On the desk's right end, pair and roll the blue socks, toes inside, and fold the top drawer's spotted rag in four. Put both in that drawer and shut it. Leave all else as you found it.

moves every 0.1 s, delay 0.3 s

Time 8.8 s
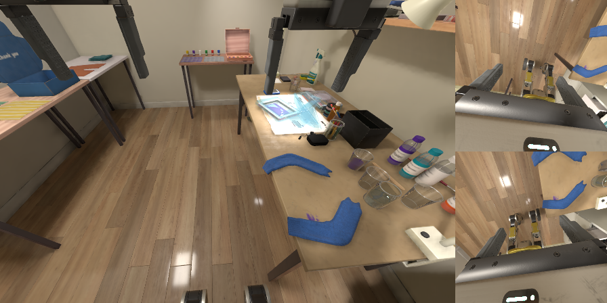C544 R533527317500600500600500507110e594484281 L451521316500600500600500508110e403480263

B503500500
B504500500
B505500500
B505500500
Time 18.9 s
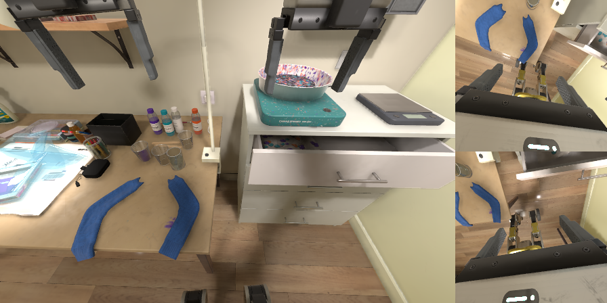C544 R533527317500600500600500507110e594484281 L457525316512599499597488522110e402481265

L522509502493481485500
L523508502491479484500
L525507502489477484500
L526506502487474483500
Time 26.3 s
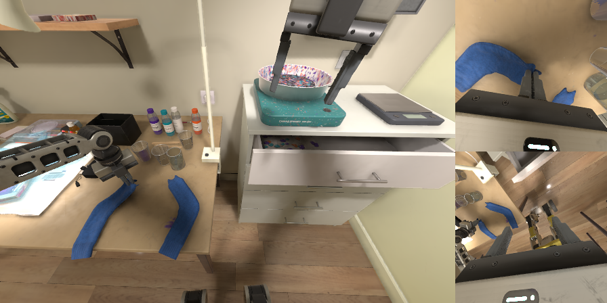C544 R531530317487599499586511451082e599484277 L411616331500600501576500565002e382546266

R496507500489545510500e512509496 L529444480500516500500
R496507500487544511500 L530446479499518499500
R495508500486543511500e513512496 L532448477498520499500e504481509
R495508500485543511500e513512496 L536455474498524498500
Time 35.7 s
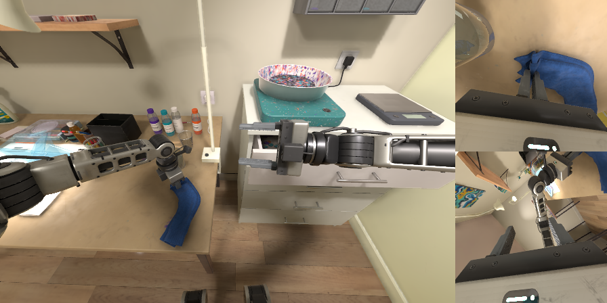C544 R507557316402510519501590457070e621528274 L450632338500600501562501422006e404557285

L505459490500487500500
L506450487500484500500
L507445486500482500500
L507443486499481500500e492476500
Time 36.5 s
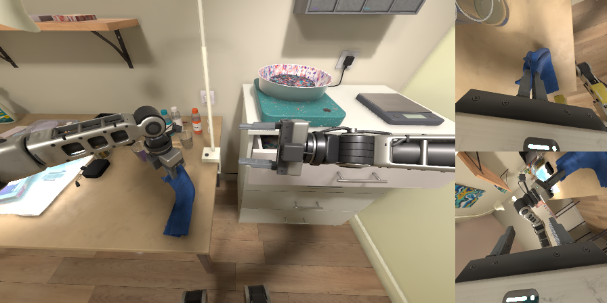C544 R507557316402510519501590457070e621528274 L454599328500600501588500452006e396542284

R469506498480504499500e483509526 L504469491497461498500
R465507497478504498500 L504475492496461498500
R465508496476504498500 L504478492496461498500
R470505496475504500500e479549515 L504479493497462499500
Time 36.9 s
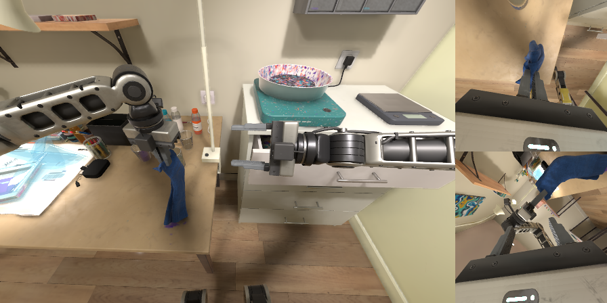C544 R497559315403516520500578438070e616531282 L457578322502600498600498507006e396535285

R475502498476506501500e479547510 L503480494497462499500
R480500499476507502500e478542506 L503479494497461498500
R483498500476507502500e477537504 L503479494497461498500
R485498499478506502500e473546498 L503481494497463498500
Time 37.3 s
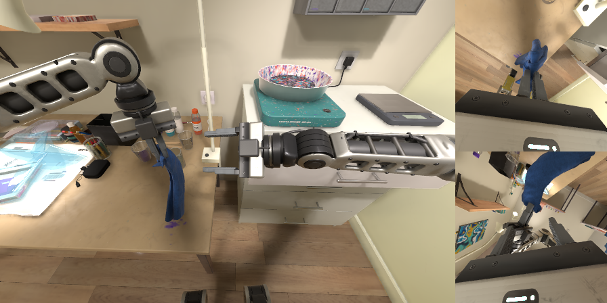C544 R485561314405524518497554416070e606549289 L458569319506600496584497555006e396531285

R487498499480506502500e464560489 L503482494497467498500
R490499500484505502500e462556484 L502486495498474498500
R494500501489503501500e468541485 L501490497498482499500
R497500501494502500500e481521492 L501495499499490500500
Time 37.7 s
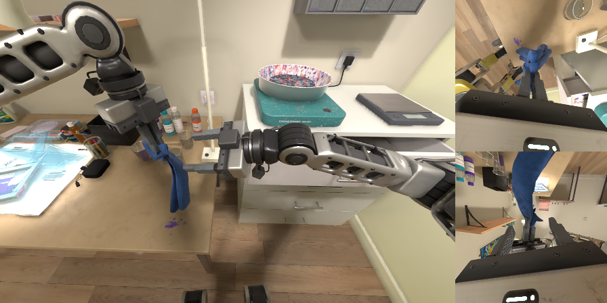C544 R477560313406528518488522403070e594570288 L459560317511599496541499591006e394527283

R499500500 L501499500500497500490
hold
hold
hold
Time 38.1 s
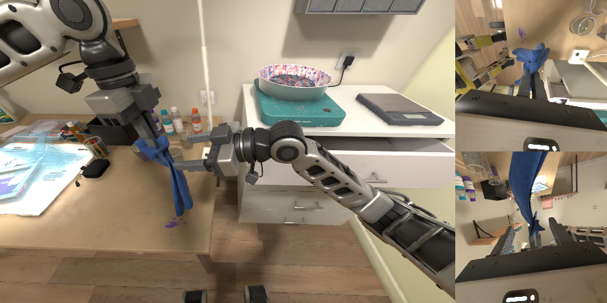C544 R474560313406530518483507402070e585581284 L460556316513599497519500598005e394526283

hold
L500500500500499500500
hold
hold
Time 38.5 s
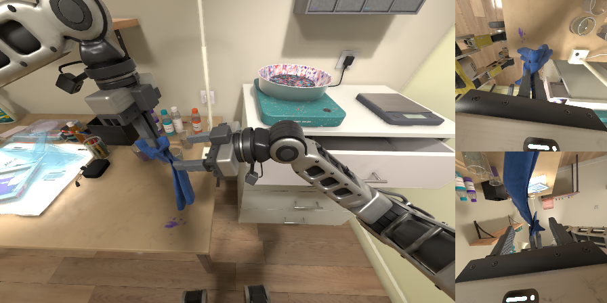C544 R474560313406530518483507402070e585581284 L460556316513599497520500598005e394526283

hold
hold
hold
hold
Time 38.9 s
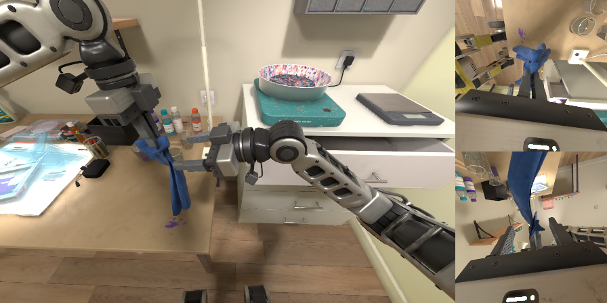C544 R474560313406530518483507402070e585581284 L460556316513599498520500598005e394526283

hold
R492501502497501501500e483513496
R483502504494502502500e463524492
R474503505491503502500e447528488
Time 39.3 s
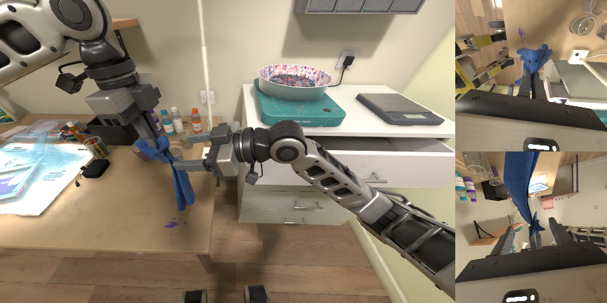C544 R474560313406530518483507402070e585581284 L460556316513599498520500598005e394526283

R469503506489503502500e439525485
R468504506489504502500e442518484
R472503505490504502463e451511485
R482502503494502501500e467505489
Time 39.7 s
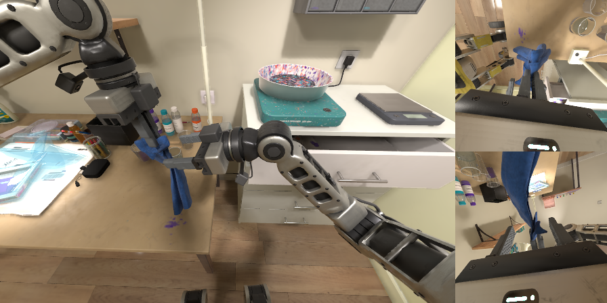C544 R466561315406529518480496402070e564592279 L460556315513599497520500598005e394526283

R491502502497501500460e481503492
R496501501499501500490e488502494
R497501501500500500490e492502495
R498500500500500500490e495501497
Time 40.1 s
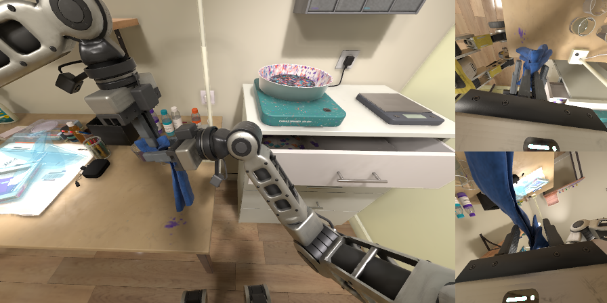C544 R456562316406529518477484404024e548595274 L460556316513599498520500598005e394526283

R500500500500500500493
R500500501500500500493
L500500500499499500500
hold
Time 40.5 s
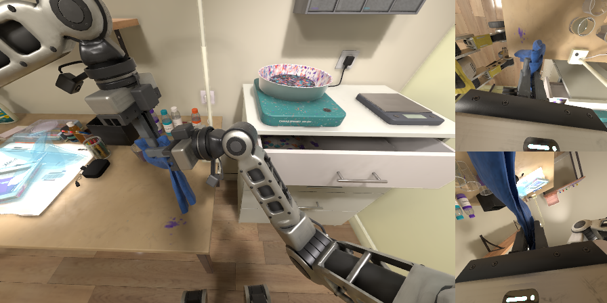C544 R454562316406529518476483404014e546596272 L460556316513599498519500598005e394526283

hold
R501500501
hold
hold
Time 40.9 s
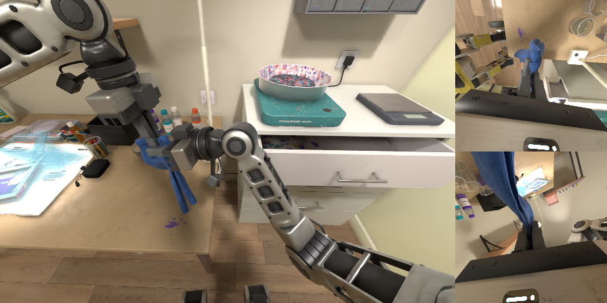C544 R454562316406529518476483404007e546596272 L460556316513599498519500598005e394526283

hold
hold
hold
hold
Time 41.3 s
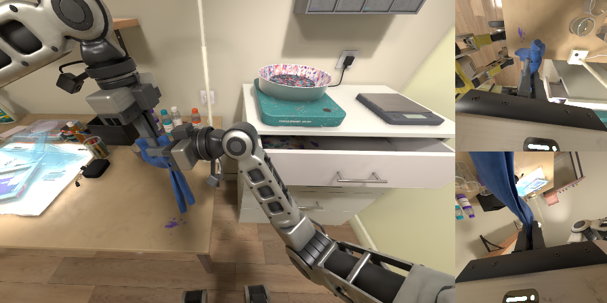C544 R454562316406529518476483404007e546596272 L460556316513599498519500598005e394526283

hold
hold
hold
hold
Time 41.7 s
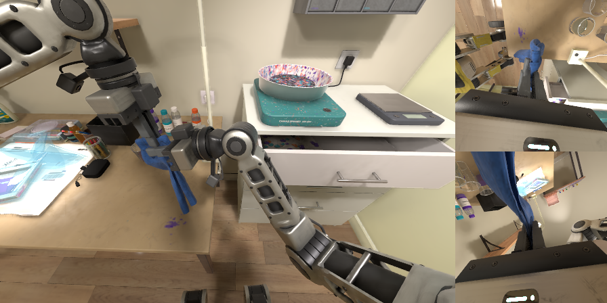C544 R454562316406529518476483404007e546596272 L460556316513599498519500598005e394526283

hold
L500498499500501500519
L498496500500501500526
L492493502e497492496
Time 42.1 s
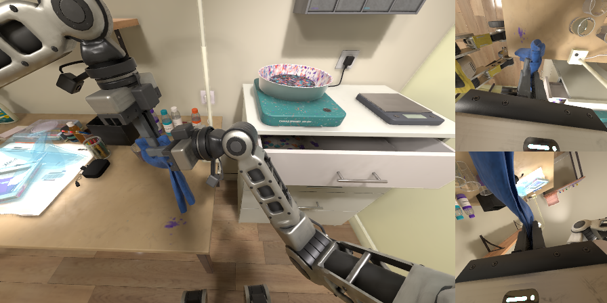C544 R454562316406529518476483404007e546596272 L460556316513599498519500598005e394526283

L483491504500501500513e492491491
L474491505501510501500e489494488
R500501500502500500500 L468494506501521501506e489495487
R500502499509498499500e497503493 L471502506502533502500e490498488
